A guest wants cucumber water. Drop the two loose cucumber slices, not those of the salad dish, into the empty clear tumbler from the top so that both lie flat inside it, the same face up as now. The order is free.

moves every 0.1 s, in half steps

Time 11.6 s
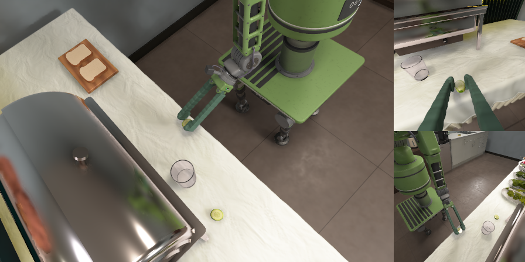C562 R455718370429560464454500589034e522573409

R497480489
R500492494
hold
hold
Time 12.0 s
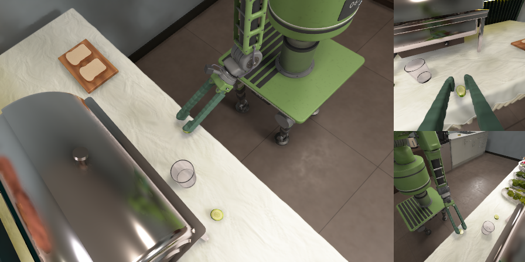C562 R455716368429561464454499589034e524570409

hold
R503516503499504501526
R506528505497506500500
R506524503
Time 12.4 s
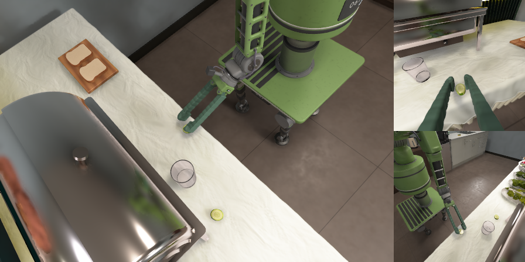C562 R455719369428560465456500590034e524573407

R503512503500502500500
R501504501
hold
hold
